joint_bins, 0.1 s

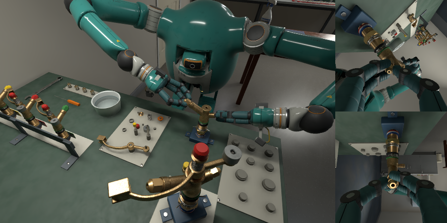R joints 125 65 -107 118 7 12 -8, 446 60 166, 4 90 -43, -100 1 -6, 7, tips 0 -13 145, 12 5 146, -12 16 146. L joints 65 92 -51 106 -16 57 -47, 450 187 150, -3 -94 -35, 70 -27 66, 2, tips 0 10 145, 12 -8 146, -12 -9 147. Torso joints 408. Base. Camera 881 175 537, -67 -27 -69, -39 92 2

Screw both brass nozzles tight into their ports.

132 127 123 128 145 129 151 0 128 128 128 128 128 128 128 128 128 121 126 138 128 123 129 93 0 128 128 128 128 128 128 128 128 128 128 128 128 128
